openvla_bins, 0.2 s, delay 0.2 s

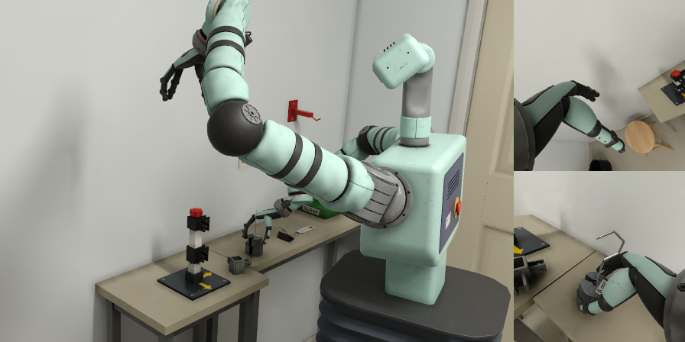R -6 215 1925, -33 93 -16, -85 -21 48, 60, tips 13 3 104, 18 76 105, 3 76 105. L -144 -152 1250, -6 95 29, 89 18 -43, 81, tips 13 10 103, 18 -89 104, 3 -89 105. Base. Camera 826, 6 -95 -29

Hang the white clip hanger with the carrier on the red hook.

132 124 133 130 128 129 190 128 128 128 128 128 128 128 128 128 128 128 128 128 128 128 255 128 128 128 128 128 128 128 128 128 128 128 128
